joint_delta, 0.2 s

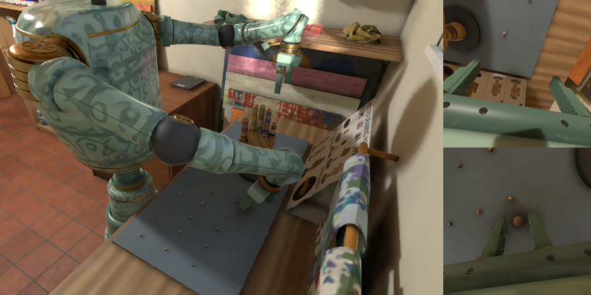R joints 80 17 -109 53 -91 91 -150, 481 -130 41, -37 19 -91, 46 89 0, 35. L joints 83 35 -63 75 129 -139 71, 546 263 274, 0 0 -100, 29 96 0, 110. Torso joints 459. Base. Camera 483 -671 617, -14 81 -58, 98 19 4

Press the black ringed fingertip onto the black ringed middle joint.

R522513501532500512513500 B500500500
